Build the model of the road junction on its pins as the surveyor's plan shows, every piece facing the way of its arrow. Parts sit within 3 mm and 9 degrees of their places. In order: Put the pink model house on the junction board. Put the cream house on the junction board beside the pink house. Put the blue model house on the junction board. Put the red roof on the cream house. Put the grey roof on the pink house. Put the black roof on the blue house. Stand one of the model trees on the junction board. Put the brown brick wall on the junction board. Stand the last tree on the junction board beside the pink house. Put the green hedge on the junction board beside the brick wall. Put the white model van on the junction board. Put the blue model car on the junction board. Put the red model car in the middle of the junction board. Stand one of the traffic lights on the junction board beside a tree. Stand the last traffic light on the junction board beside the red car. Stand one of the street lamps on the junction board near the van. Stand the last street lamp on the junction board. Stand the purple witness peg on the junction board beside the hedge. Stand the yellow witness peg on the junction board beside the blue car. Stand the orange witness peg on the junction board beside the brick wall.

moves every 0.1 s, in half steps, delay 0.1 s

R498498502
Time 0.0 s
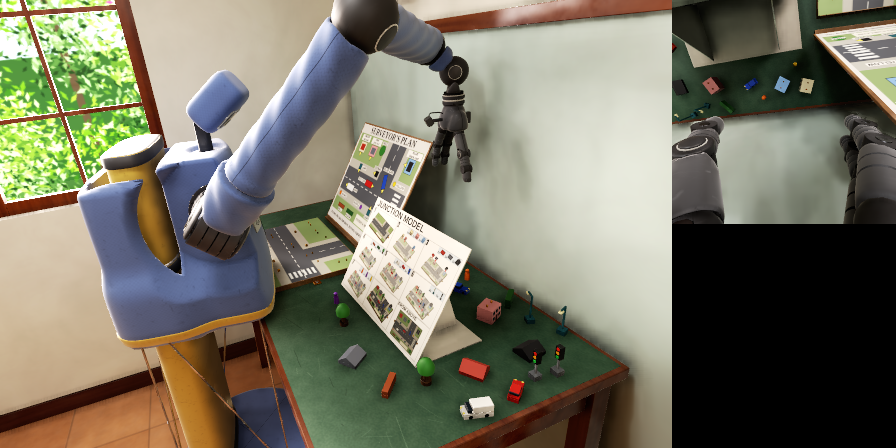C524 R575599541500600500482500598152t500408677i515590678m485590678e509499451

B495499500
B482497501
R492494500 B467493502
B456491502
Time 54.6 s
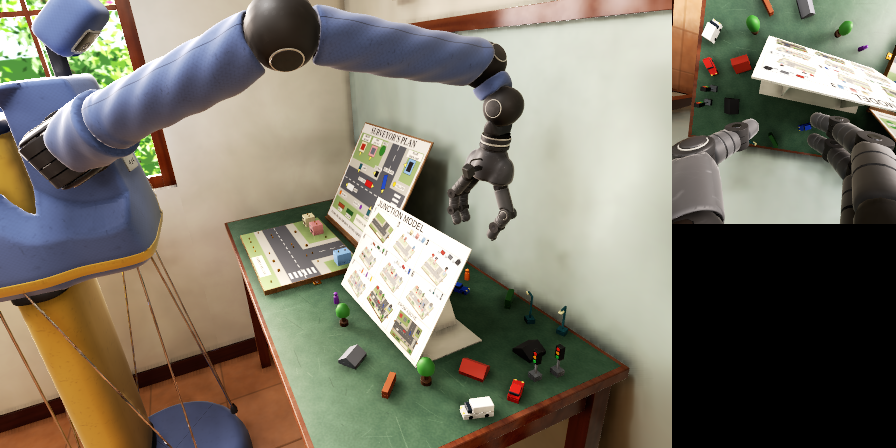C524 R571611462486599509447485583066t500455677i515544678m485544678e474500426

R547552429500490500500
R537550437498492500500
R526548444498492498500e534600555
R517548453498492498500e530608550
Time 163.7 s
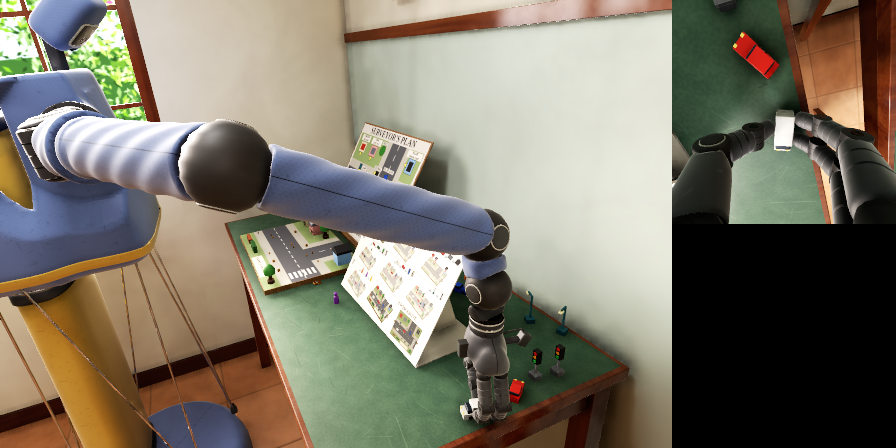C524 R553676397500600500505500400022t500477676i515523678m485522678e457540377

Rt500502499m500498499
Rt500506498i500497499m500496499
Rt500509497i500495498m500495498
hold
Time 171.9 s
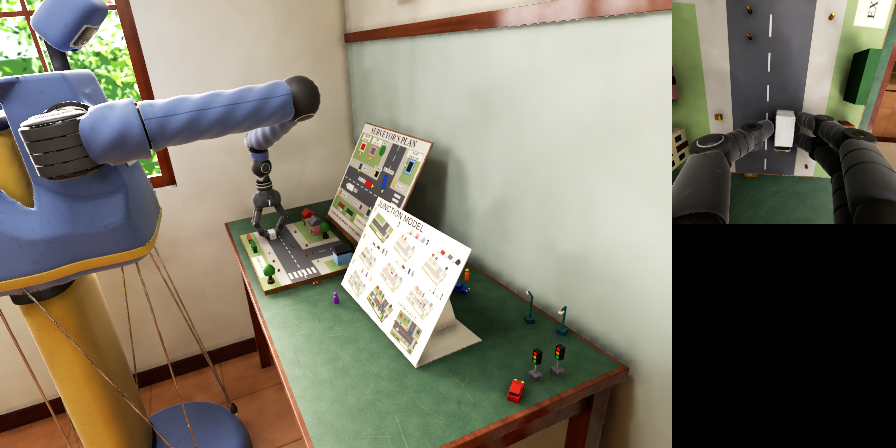C524 R419672622499600500407499463028t500474676i515525678m485525678e467539539

Rt500498500
R498488500m500501500
R498474500
R504450496
R511430493t500499500i500501500m500501500
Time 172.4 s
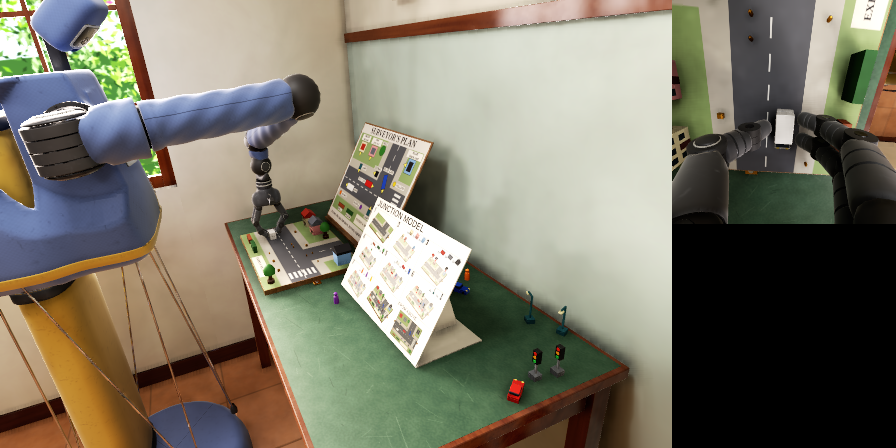C524 R419669622499600500407499463032t500472676i515527678m485527678e468538538

R531420482500498500500
R550420472
R573426459500496500500e529442428
R588434450500494500500e530444418
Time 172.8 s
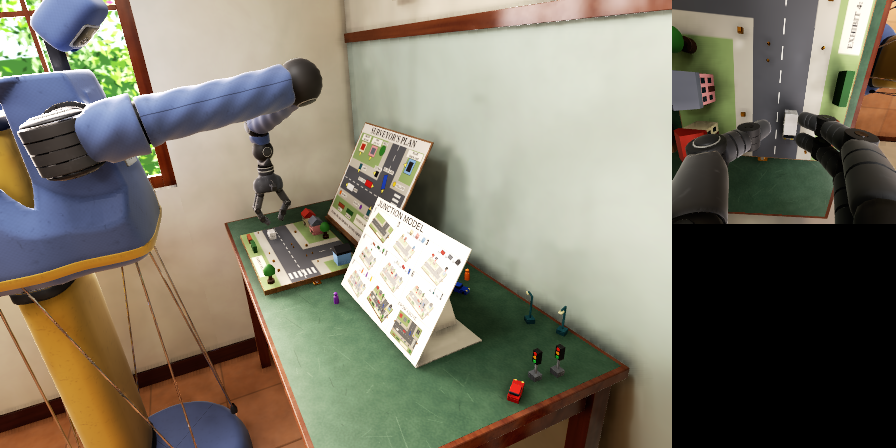C524 R425654618500600500407500462034t500471676i515527678m485527678e471527530

R600440445500494500500e531448408
R602446443500494500500
R604450444500494500500
R602452443498494500500
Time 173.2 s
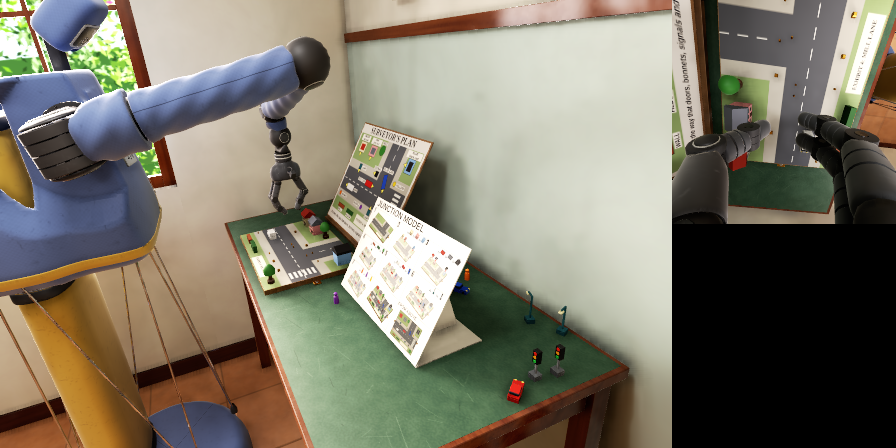C524 R445642607500600501409500458034t500471676i515528678m485527678e477516512

R602454443498494500500
R604454444500494500500e510464423
R604456444500494500500
R604454444500494498500
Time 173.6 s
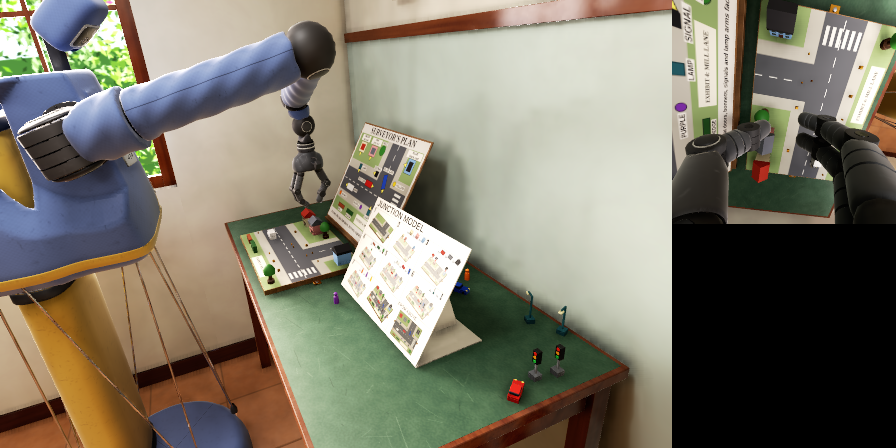C524 R467632595499600501411499454034t500471676i515528678m485527678e481508494

R604456444500494498500
R604454444500494498500
R604456444500494500500
R605458442500494500500e495476454
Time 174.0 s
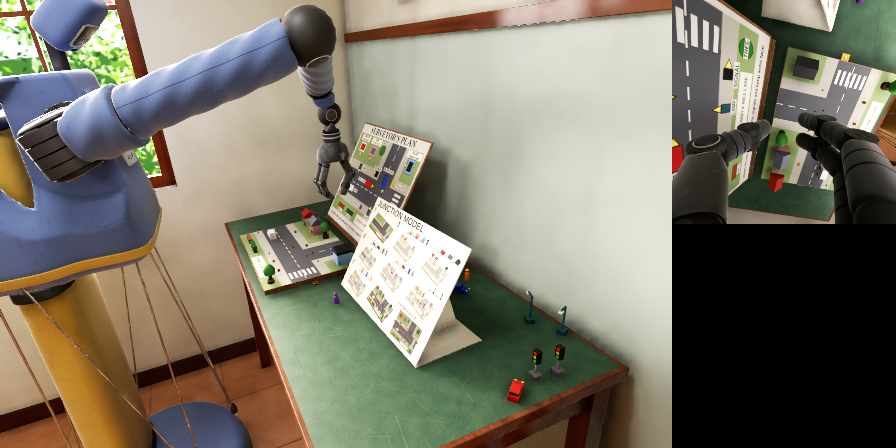C524 R490623583499600502414500450034t500471676i515528678m485527678e481502479

R605458442500494498500
R603460439500494498500
R603464435500494498500
R603472433500494498500
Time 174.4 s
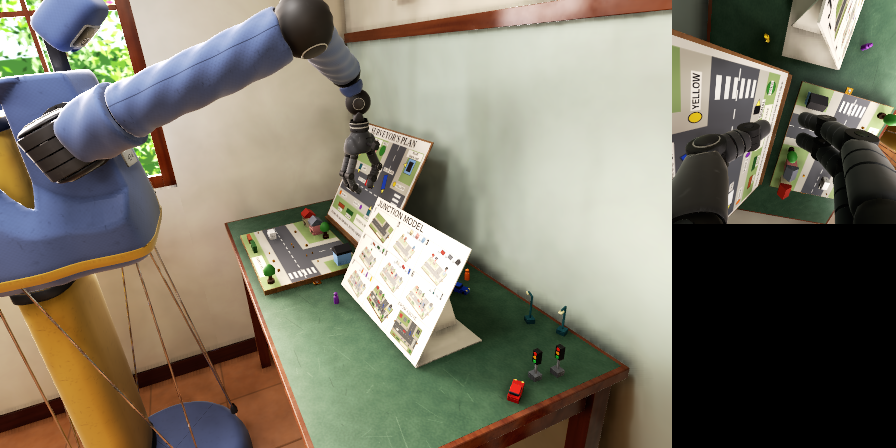C524 R512615570499600502416500446034t500471676i515528678m485527678e480497469

R598486427500494498500
R594500423500494498500e502506472
R586524420500492498500e506518474
R582542420498492498500e509530481
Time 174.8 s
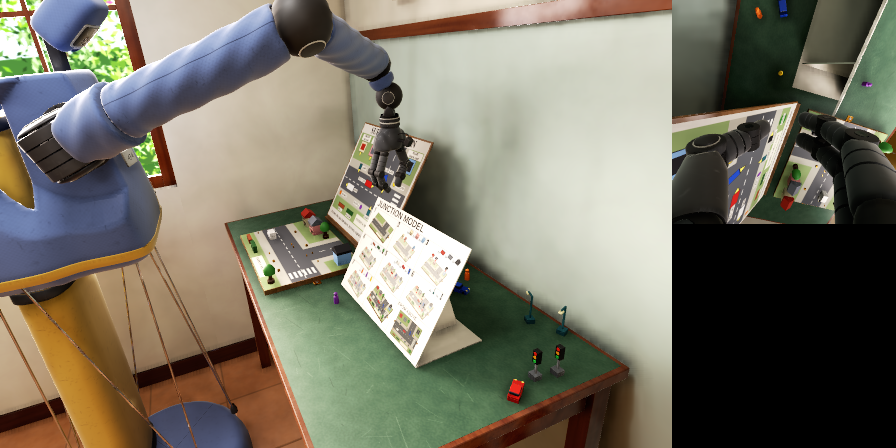C524 R534612554498600503419500442034t500471676i515528678m485527678e480497462

R574562421498492498500e513544485
R568574427498490498500e515550491
R559584428498488498500
R553586428498488498500e517568487
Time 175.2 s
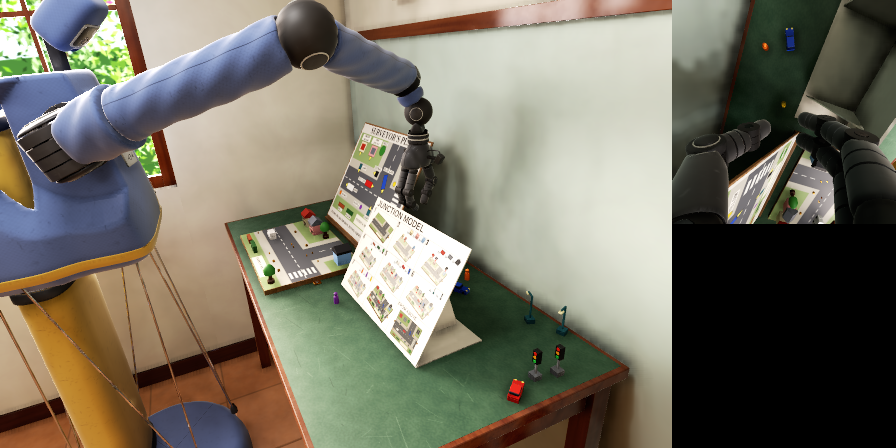C524 R551624537498600502423500437034t500471676i515528678m485527678e482504458

R547590427498490496500e518582477
R543594427498490496500e516586477
R539598431498490498500e514594479
R535598436498490498500e511592485
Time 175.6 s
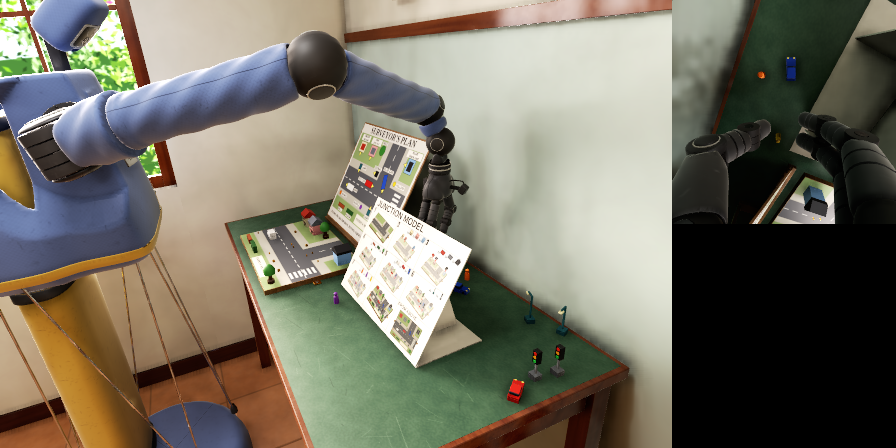C524 R562643522499600501428500431034t500471676i515528678m485527678e485518453

R526592448498492496500e509578493
R519578459500494496500e506560502
R512558475
R505538484500498498500
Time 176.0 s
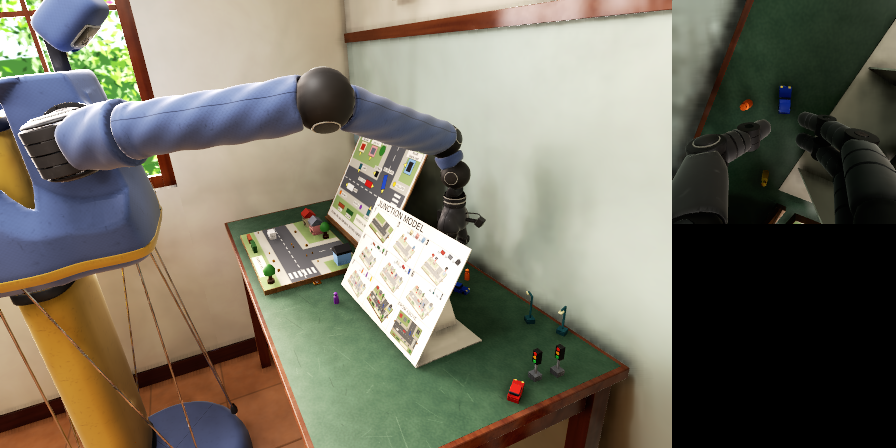C524 R569663510499600501432500426034t500471676i515528678m485527678e487532450

R501520492
hold
hold
hold
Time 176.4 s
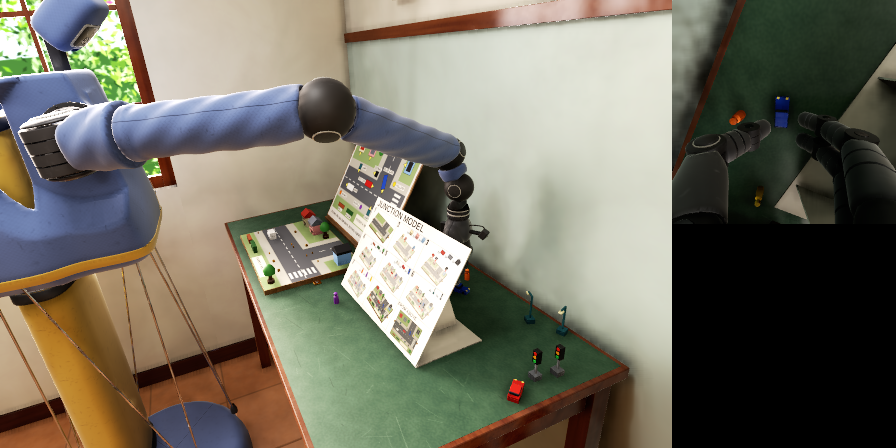C524 R570669507500600501433500426034t500471676i515528678m485527678e487536450

R502504502
R506512502498502498500
R504526502
R502532500
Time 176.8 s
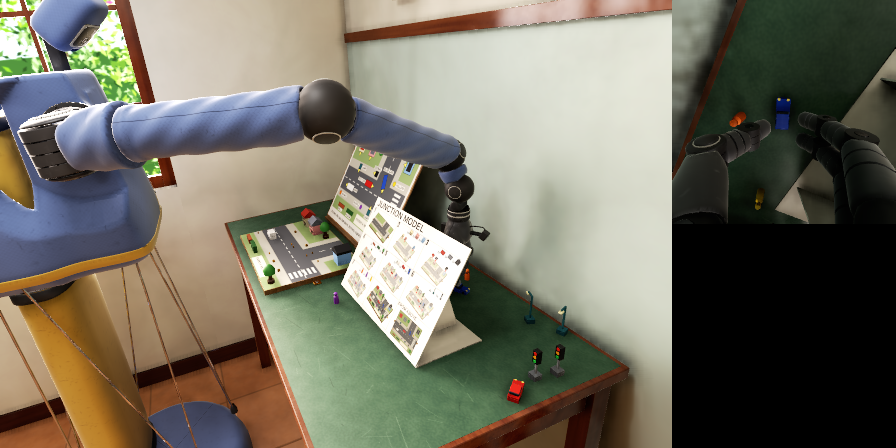C524 R571670507500600500433500426034t500471676i515528678m485527678e487537452

R498530500
R498520502
R496510502
hold
